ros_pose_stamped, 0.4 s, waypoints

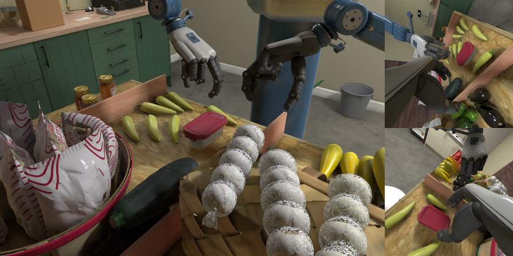R 338 -359 1048, 0 0 -100, 55 84 0, 90, tips 22 11 176, 34 122 178, 9 122 178, -14 57 93, -30 56 84. L 483 -150 1084, 51 -27 -81, 47 88 0, 88, tips 21 -12 177, 34 -121 178, 9 -121 178, -14 -57 94, -30 -55 85. Camera 1270 -272 1467, -84 -11 -53, -11 99 -2
right_pose: {position: {x: 0.3378, y: -0.3589, z: 1.0483}, orientation: {x: 0.285, y: 0.958, z: -0.002, w: 0.000}}
right_gripper: {position: 0.0902}
right_thumb: {thumb_x: 0.0216, thumb_y: 0.0108, thumb_z: 0.1764}
right_index: {index_x: 0.0340, index_y: 0.1223, index_z: 0.1784}
right_middle: {middle_x: 0.0090, middle_y: 0.1224, middle_z: 0.1781}
right_ring: {ring_x: -0.0140, ring_y: 0.0566, ring_z: 0.0934}
right_little: {little_x: -0.0304, little_y: 0.0555, little_z: 0.0843}
left_pose: {position: {x: 0.4835, y: -0.1499, z: 1.0843}, orientation: {x: 0.231, y: 0.924, z: -0.071, w: 0.296}}
left_gripper: {position: 0.0880}
left_thumb: {thumb_x: 0.0208, thumb_y: -0.0116, thumb_z: 0.1765}
left_index: {index_x: 0.0339, index_y: -0.1208, index_z: 0.1778}
left_middle: {middle_x: 0.0092, middle_y: -0.1209, middle_z: 0.1776}
left_ring: {ring_x: -0.0141, ring_y: -0.0572, ring_z: 0.0941}
left_little: {little_x: -0.0302, little_y: -0.0554, little_z: 0.0848}

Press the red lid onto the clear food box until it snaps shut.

finished: true
